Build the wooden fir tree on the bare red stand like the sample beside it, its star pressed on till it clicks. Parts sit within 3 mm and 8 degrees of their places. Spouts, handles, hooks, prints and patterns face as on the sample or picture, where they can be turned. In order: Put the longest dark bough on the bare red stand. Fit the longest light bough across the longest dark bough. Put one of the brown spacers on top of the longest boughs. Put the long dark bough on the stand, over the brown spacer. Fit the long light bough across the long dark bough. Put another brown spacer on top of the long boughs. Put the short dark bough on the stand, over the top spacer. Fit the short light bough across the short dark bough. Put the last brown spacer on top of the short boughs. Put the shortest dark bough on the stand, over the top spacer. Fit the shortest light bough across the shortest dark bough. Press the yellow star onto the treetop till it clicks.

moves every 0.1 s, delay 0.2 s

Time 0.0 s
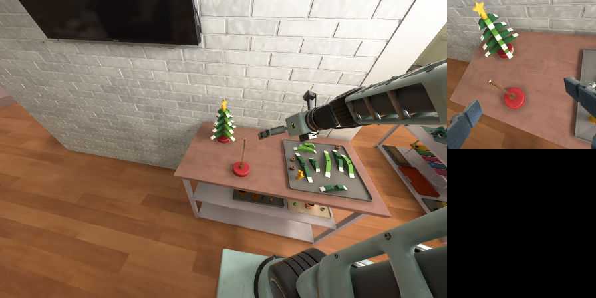C545 R550600364474576559594507532138e542505249

hold
B502497499
B507490496
B513482494
B516477492
B517476492
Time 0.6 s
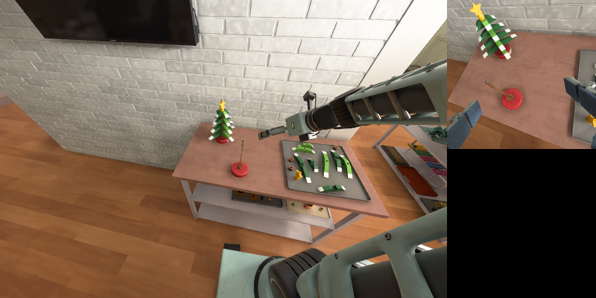C545 R550600364474576559594507532138e541505249

B514480493
B507490496
hold
hold
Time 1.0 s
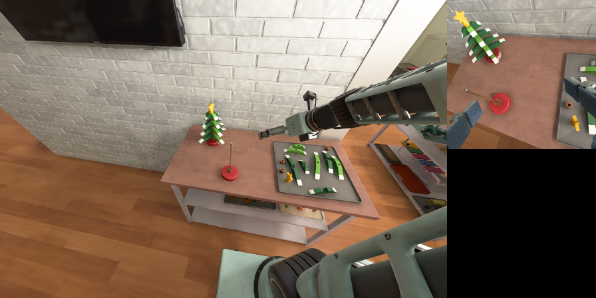C545 R550600364474576559594508532138e541505249

hold
hold
hold
R510502499500500500460
R522506498500501500460
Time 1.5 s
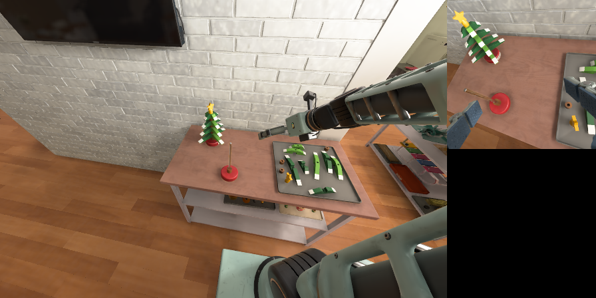C545 R550600364474576559594507532138e542505249

R533515496501503500460
R539523494502504499460
R542530493502505499460
R540534493502506499460
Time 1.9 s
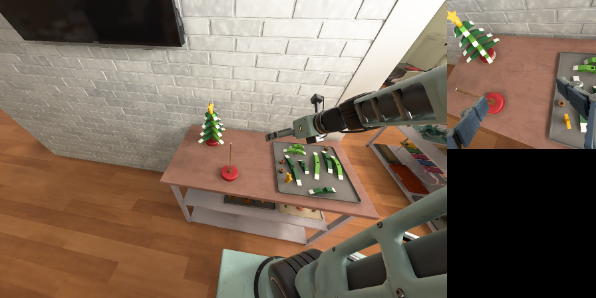C545 R559603363475576560595507530112e541505253

R538537494502507498460
R537540494502507498465
R534542496502507498500
R531544498502507498500
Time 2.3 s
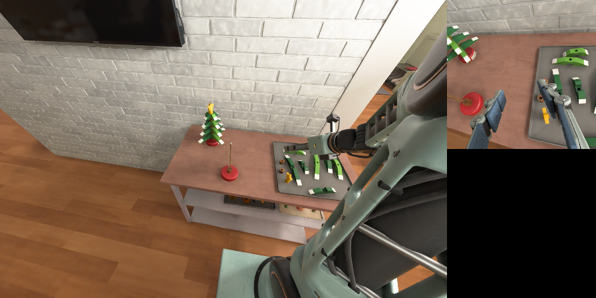C545 R576617360481574564597505522054e540507271

R528545500502506498500
R524546502502506498500
R519546505502506498500e514534547
R513544507501505498500e511535543
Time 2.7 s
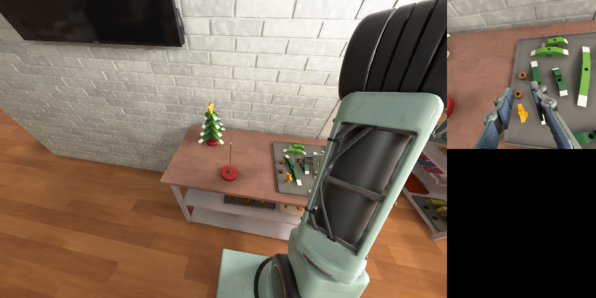C545 R590636359489572568599503513034e546517294

R507535508501503499500
R503525507500502499500
R501512504
R499504501
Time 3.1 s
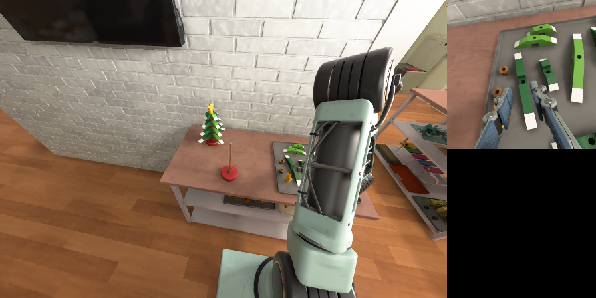C545 R596655362495571570600501507034e552531312

hold
hold
R498508504
R497517508500501501500
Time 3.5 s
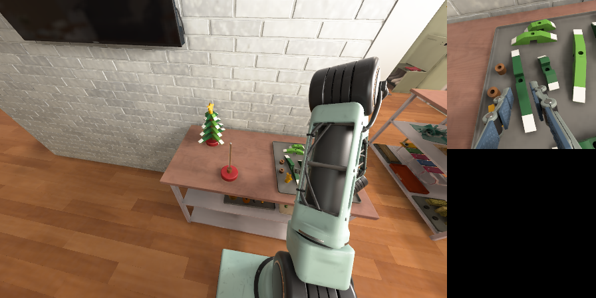C545 R596658363496571570600500506034e552534314

R498521509
R499520507
R500516505
R499511504
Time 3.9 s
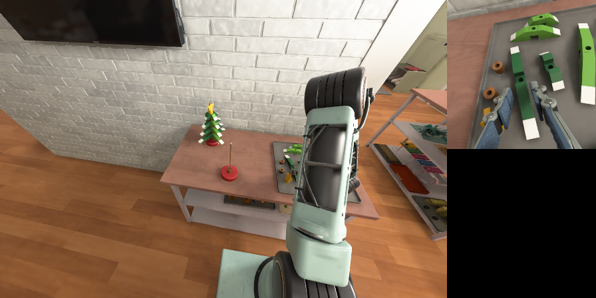C545 R595665366496571570600501505034e553538318

R500506502
hold
hold
R500499500500500500466
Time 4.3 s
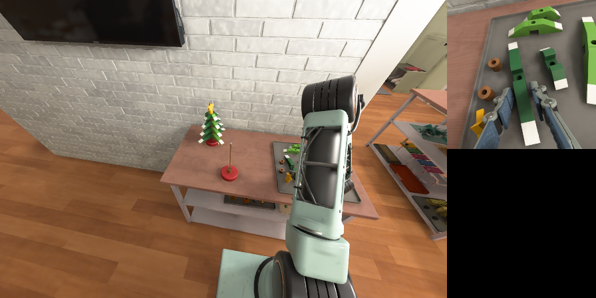C545 R595669367496571570600501505034e554543322

hold
R500500500
hold
hold
hold
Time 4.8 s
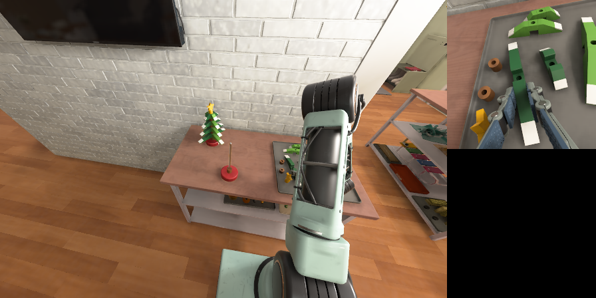C545 R595669367496571570600501505020e554543322

hold
hold
Re494504504
Re488507508
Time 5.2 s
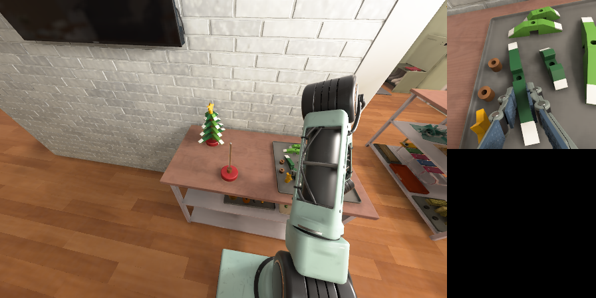C545 R595669367496571570600501505020e554543322

Re484510510
R500497501
R500488501
R498477501
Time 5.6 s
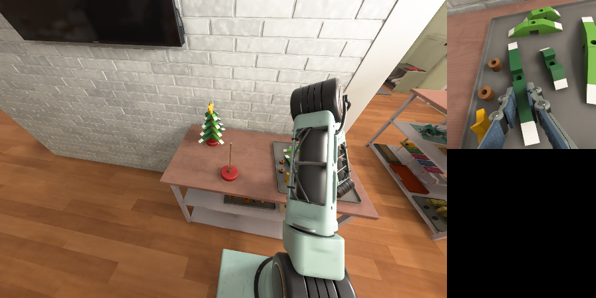C545 R595669367496571570600501505020e550545324

R492465505500501500500
R486458510500503500500
R481455512500505500500
R479455513500508500500e469461459
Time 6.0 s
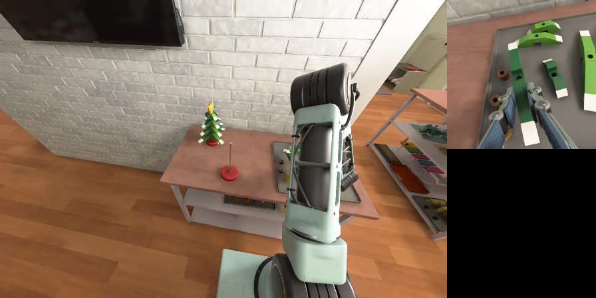C545 R593657369497571570600501503020e546537319

R477456513500509500500
R476457513500510500500
R476457513500510500500
R475457513501510500500
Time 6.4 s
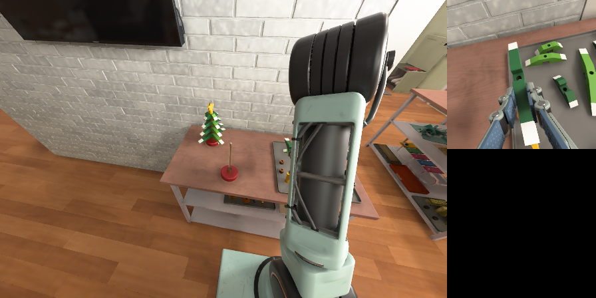C545 R584638374506572570600500491020e534520301

R473457512501510500500
R474462510500509500500
R481473507500506500500
R488481505500504500500e512495482
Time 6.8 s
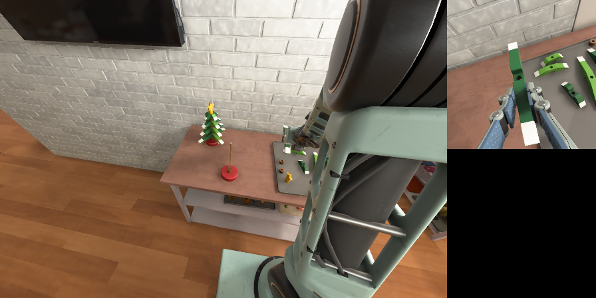C545 R572619380516571568597500476020e531509278

R490484503500504500500e513496486
R490483503500504500500e509498488
R487484503500503500500e504499490
R478477504500505500500
